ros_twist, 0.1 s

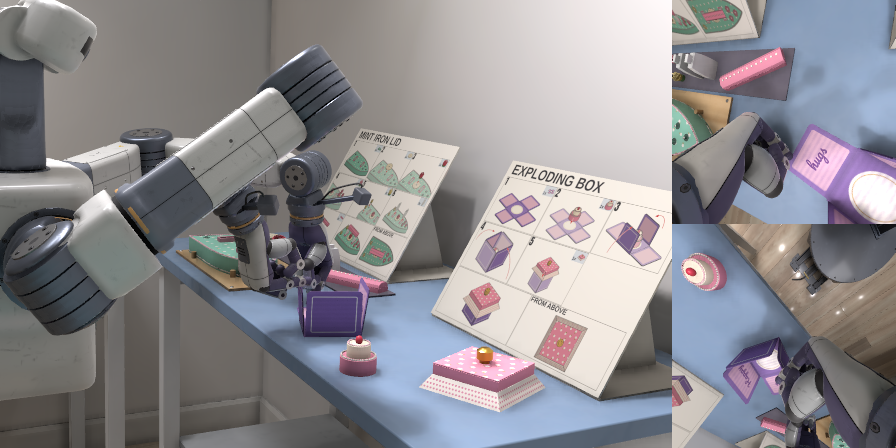R 481 63 82, 91 17 -37, -37 -7 -93, 0, tips 21 44 80, 17 46 124, 6 44 74, -10 40 66, -22 39 59. L 547 184 12, -35 -35 -87, -61 -61 50, 0, tips 21 -44 81, 18 -46 124, 6 -44 74, -10 -40 66, -22 -38 59. Base. Camera -92 -1220 434, 43 88 -18, 90 -43 4

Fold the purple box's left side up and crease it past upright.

right_twist: {linear: {x: 0.004, y: -0.004, z: -0.006}, angular: {x: 0.00, y: 0.00, z: 0.00}}
right_gripper: {position: 0.000}
right_thumb: {thumb_x: 0.000, thumb_y: 0.000, thumb_z: 0.000}
right_index: {index_x: 0.000, index_y: 0.000, index_z: 0.000}
right_middle: {middle_x: 0.000, middle_y: 0.000, middle_z: 0.000}
right_ring: {ring_x: 0.000, ring_y: 0.000, ring_z: 0.000}
right_little: {little_x: 0.000, little_y: 0.000, little_z: 0.000}
left_twist: {linear: {x: 0.004, y: -0.007, z: 0.034}, angular: {x: 0.00, y: 0.00, z: 0.00}}
left_gripper: {position: 0.000}
left_thumb: {thumb_x: 0.000, thumb_y: 0.000, thumb_z: 0.000}
left_index: {index_x: 0.000, index_y: 0.000, index_z: 0.000}
left_middle: {middle_x: 0.000, middle_y: 0.000, middle_z: 0.000}
left_ring: {ring_x: 0.000, ring_y: 0.000, ring_z: 0.000}
left_little: {little_x: 0.000, little_y: 0.000, little_z: 0.000}
cmd_vel: {linear: {x: 0.000, y: 0.000}, angular: {z: 0.00}}
